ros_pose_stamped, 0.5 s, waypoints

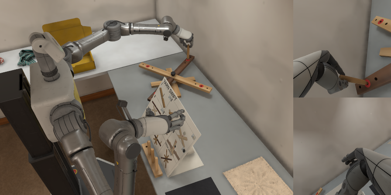R 422 -369 456, 53 73 -43, 81 -59 0, 104, tips 9 -10 133, 25 112 135, 7 113 135, -11 113 131. L 903 367 182, 35 24 -91, -73 67 -11, 3, tips 16 -37 134, 17 -64 135, 7 -48 68, -11 -46 60. Base. Camera 183 -953 1125, 21 70 -69, 94 -34 -6
right_pose: {position: {x: 0.4220, y: -0.3688, z: 0.4563}, orientation: {x: -0.752, y: -0.383, z: -0.478, w: 0.243}}
right_gripper: {position: 0.1037}
right_thumb: {thumb_x: 0.0088, thumb_y: -0.0100, thumb_z: 0.1331}
right_index: {index_x: 0.0249, index_y: 0.1123, index_z: 0.1349}
right_middle: {middle_x: 0.0065, middle_y: 0.1127, middle_z: 0.1353}
right_ring: {ring_x: -0.0114, ring_y: 0.1131, ring_z: 0.1313}
left_pose: {position: {x: 0.9031, y: 0.3674, z: 0.1817}, orientation: {x: -0.403, y: 0.890, z: 0.037, w: 0.211}}
left_gripper: {position: 0.0031}
left_thumb: {thumb_x: 0.0163, thumb_y: -0.0368, thumb_z: 0.1341}
left_index: {index_x: 0.0170, index_y: -0.0637, index_z: 0.1352}
left_middle: {middle_x: 0.0069, middle_y: -0.0485, middle_z: 0.0676}
left_ring: {ring_x: -0.0108, ring_y: -0.0462, ring_z: 0.0601}
base: {forward: 0.0000, left: 0.0000, turn_left: 0.000}

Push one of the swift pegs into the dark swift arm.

right_pose: {position: {x: 0.4224, y: -0.3690, z: 0.4561}, orientation: {x: -0.753, y: -0.382, z: -0.476, w: 0.243}}
left_pose: {position: {x: 0.9074, y: 0.3677, z: 0.1700}, orientation: {x: -0.403, y: 0.889, z: 0.041, w: 0.212}}
left_gripper: {position: 0.0000}
left_thumb: {thumb_x: 0.0153, thumb_y: -0.0472, thumb_z: 0.1309}
left_index: {index_x: 0.0187, index_y: -0.0542, index_z: 0.1323}
left_middle: {middle_x: 0.0069, middle_y: -0.0485, middle_z: 0.0675}
left_ring: {ring_x: -0.0108, ring_y: -0.0462, ring_z: 0.0600}
base: {forward: -0.0001, left: -0.0003, turn_left: 0.000}
